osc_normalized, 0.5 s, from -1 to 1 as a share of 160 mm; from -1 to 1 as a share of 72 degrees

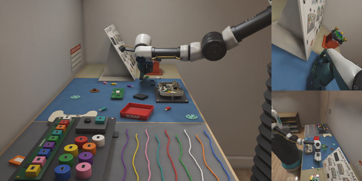R 500 -599 16, -1 0 -100, -28 -96 0, 32, tips 16 14 108, 16 79 109, 7 44 74, -9 40 66, -22 39 60. Base. Camera 738 661 372, -15 -94 -31, -99 16 0

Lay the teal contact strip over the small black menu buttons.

[-0.002, -0.001, -0.066, 0.000, -0.003, 0.003, 0.33, 0.000, 0.000, 0.000, 0.000, 0.000, 0.000, 0.000, 0.000, 0.000, 0.000, 0.000, 0.000, 0.000, 0.000, 0.000, 0.000, 0.000, 0.000]
